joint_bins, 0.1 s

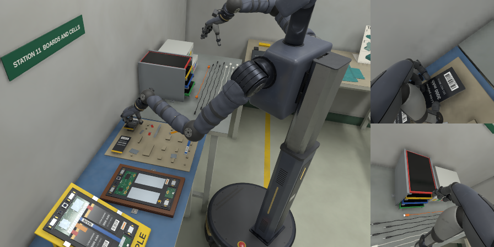R joints 109 27 -85 110 -106 93 -98, 505 -38 428, 0 0 -100, 100 0 0, 96, tips 15 -12 123, 21 106 124, 4 106 125, -13 107 122, -28 104 102. L joints 24 20 -3 75 0 -69 34, 614 399 33, -2 -2 -100, -82 -57 3, 31, tips 15 -15 109, 15 -79 110, 6 -44 68, -10 -41 61, -21 -40 55. Torso joints 738. Base. Camera -428 1019 957, 57 -55 -61, -67 -74 5

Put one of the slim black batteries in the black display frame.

128 128 128 128 128 128 128 255 128 128 128 128 128 128 128 128 128 128 128 128 128 128 128 116 136 132 142 144 129 114 43 128 128 128 128 129 128 128 128 128 128 128 128 128 127 127 128 128 128 128
